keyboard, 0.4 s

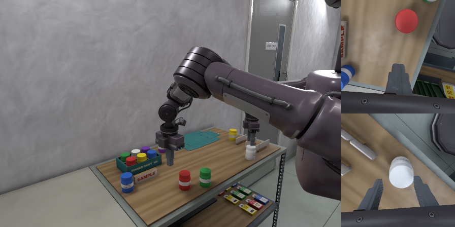R 426 444 1043, 1 100 0, -11 0 -99, 52. L -11 394 734, 0 100 0, 73 0 -68, 0. Base. Camera 553, -1 26 97, 100 2 0

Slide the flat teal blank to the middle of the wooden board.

R> a1 r15 w17 i1 q2 l2
